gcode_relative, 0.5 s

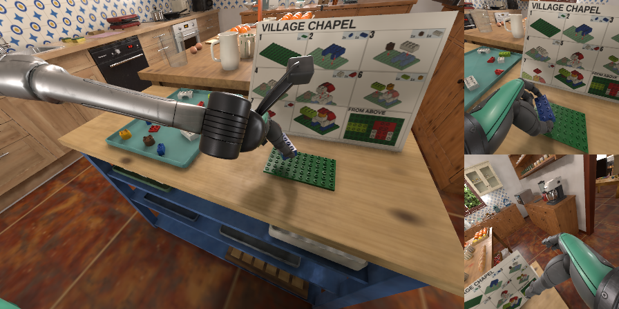R 466 -318 426, 72 43 -54, 50 -87 -1, 96, tips 15 -12 123, 21 106 124, 4 106 125, -13 107 122, -28 104 102. L 537 13 79, 28 -56 -78, -90 -44 0, 38, tips 15 -11 124, 15 -83 125, 7 -45 63, -10 -43 56, -22 -42 51. Base. Head 16 26. Camera 229 25 335, 68 25 -69, 26 -96 -9

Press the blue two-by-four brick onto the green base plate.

T2 G91 G1 X5.7 Y-34.2 Z3.8 A4.1 B2.6 C20.3 S23.2
